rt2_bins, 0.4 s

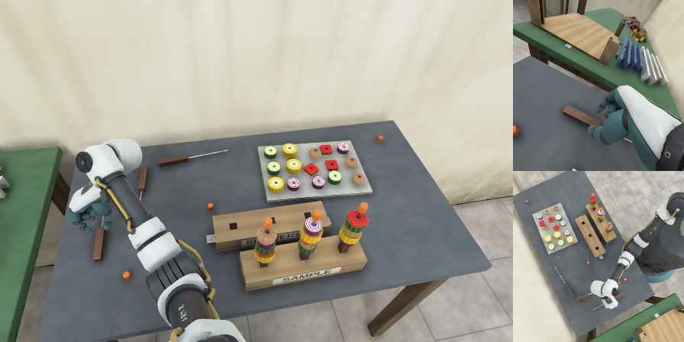R 566 -221 49, -17 12 -98, 57 82 0, 17, tips 15 25 124, 15 69 125, 6 43 75, -10 40 66, -21 39 59. Base. Camera -8 -178 791, 44 -48 -76, -71 -70 4

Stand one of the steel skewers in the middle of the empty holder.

0 130 128 112 128 128 130 228 128 132 128 128 125 128 128 128 128 128 128 128 128 128 128 128 128 128
